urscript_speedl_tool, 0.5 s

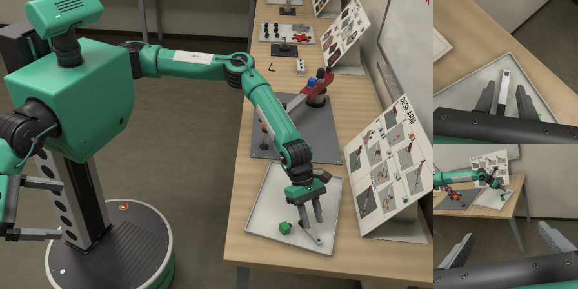R -323 590 516, 85 44 28, 25 12 -96, 110. L 287 876 723, 27 83 -49, -88 1 -47, 36. Base. Camera 938, 0 63 78, 100 -1 0

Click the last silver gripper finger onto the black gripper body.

speedl(in_tool([0.000, 0.000, 0.000, 0.00, 0.00, 0.00]), a=5) # right
rq_move(0) # right
speedl(in_tool([-0.020, 0.003, 0.069, 0.00, 0.00, 0.00]), a=5) # left
rq_move(172) # left
set_base([0.000, 0.000, 0.000])
